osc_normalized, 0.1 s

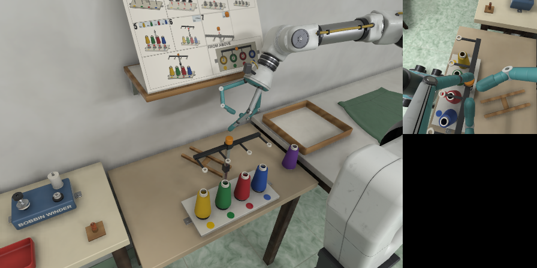R 447 16 301, -13 60 -79, 93 -20 -31, 10, tips 0 2 200, 14 8 149, -14 8 146. Camera -61 409 787, 68 -38 -63, -48 -88 2

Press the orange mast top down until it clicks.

[-0.004, 0.005, -0.031, 0.000, 0.000, 0.000, 0.90, 0.000, 0.000, 0.000, 0.000, 0.000, 0.000, 0.000, 0.000, 0.000]
